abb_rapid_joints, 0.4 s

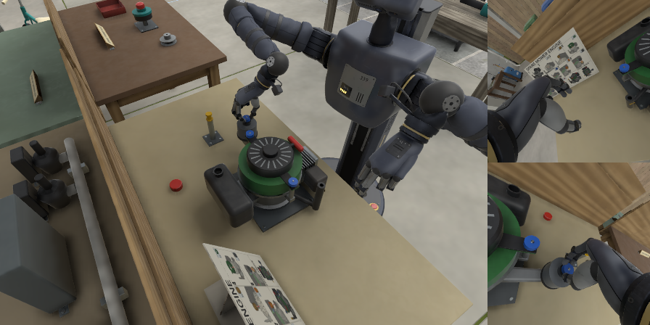R joints 120 46 -108 132 73 -94 114, 450 -193 940, 1 0 -100, 85 -52 1, 16, tips 10 31 124, 23 59 125, 7 66 125, -10 43 56, -22 42 51. L joints 110 71 -73 119 86 -93 47, 461 300 1072, 0 0 -100, -100 1 0, 63, tips 15 -8 124, 24 -85 125, 6 -85 125, -10 -40 66, -21 -39 60. Torso joints 569. Base. Camera 932 450 1639, -37 -53 -76, -78 62 -4
T_ROB_R: MoveAbsJ [119.7,46.5,-108.3,132.0,73.1,-94.5,113.9], vmax, fine, tool0;
T_ROB_R: g_MoveTo 16.2;
T_ROB_R: Set_thumb [10.0,31.0,123.7];
T_ROB_R: Set_index [23.4,58.7,124.5];
T_ROB_R: Set_middle [7.3,65.7,125.5];
T_ROB_R: Set_ring [-9.8,42.8,55.7];
T_ROB_R: Set_little [-21.9,41.7,50.7];
T_ROB_L: MoveAbsJ [110.3,70.6,-73.4,118.9,86.1,-93.2,46.9], vmax, fine, tool0;
T_ROB_L: g_MoveTo 62.6;
T_ROB_L: Set_thumb [14.9,-7.7,124.3];
T_ROB_L: Set_index [24.1,-85.4,125.4];
T_ROB_L: Set_middle [6.3,-85.3,125.5];
T_ROB_L: Set_ring [-9.6,-39.9,65.6];
T_ROB_L: Set_little [-21.5,-39.1,59.6];
Set_torso [569.4];
Set_base [0.0,0.0,0.0];

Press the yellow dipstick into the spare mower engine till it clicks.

T_ROB_R: MoveAbsJ [119.3,42.7,-108.3,129.2,77.2,-99.7,123.3], vmax, fine, tool0;
T_ROB_R: g_MoveTo 1.2;
T_ROB_R: Set_thumb [24.4,64.1,109.5];
T_ROB_R: Set_index [21.3,47.4,120.1];
T_ROB_R: Set_middle [5.3,45.4,116.3];
T_ROB_R: Set_ring [-9.8,42.7,55.6];
T_ROB_R: Set_little [-21.5,41.7,50.7];
T_ROB_L: MoveAbsJ [110.4,70.6,-73.3,119.0,86.2,-93.3,47.0], vmax, fine, tool0;
T_ROB_L: Set_index [24.0,-85.5,125.4];
T_ROB_L: Set_middle [6.2,-86.0,125.5];
T_ROB_L: Set_ring [-9.6,-40.0,65.5];
T_ROB_L: Set_little [-21.4,-39.0,59.3];
